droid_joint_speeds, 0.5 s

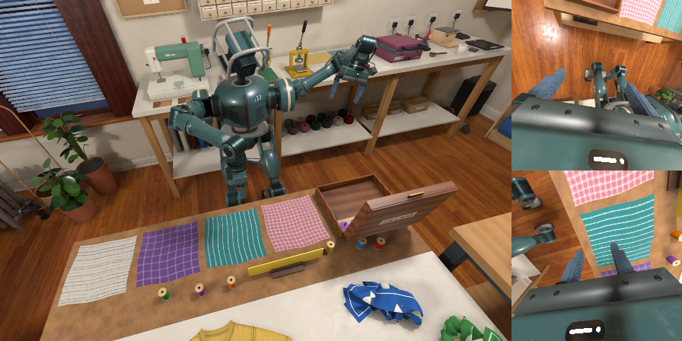R joints 114 12 -112 58 -61 89 -49, 572 -90 184, 0 0 -100, 100 0 0, 49. L joints 25 113 10 98 135 -108 18, 295 412 350, 14 -29 -95, -4 -96 29, 110. Torso joints 243. Base. Camera 1184 -101 864, -72 8 -69, 17 98 -6

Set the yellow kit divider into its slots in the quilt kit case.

[0.00, 0.00, 0.00, 0.01, 0.00, 0.00, 0.00, 0.55, 0.42, -0.64, -0.30, -0.09, -0.07, 0.04, -0.12, 0.00, 0.001, 0.000, 0.000, 0.000]
